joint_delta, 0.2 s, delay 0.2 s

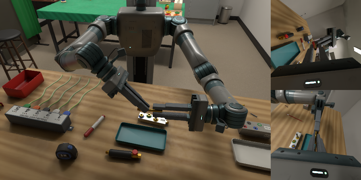R joints 85 18 -56 68 -86 76 -40, 781 31 994, 20 71 -68, 98 -12 16, 9. L joints 73 15 -30 38 -58 92 5, 787 71 986, -11 -99 -6, -17 -4 98, 23. Torso joints 529. Camera 1223 17 1435, -77 -4 -63, -4 100 0

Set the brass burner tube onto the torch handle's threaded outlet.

R500500500500500500500497 L499502500504501500502477
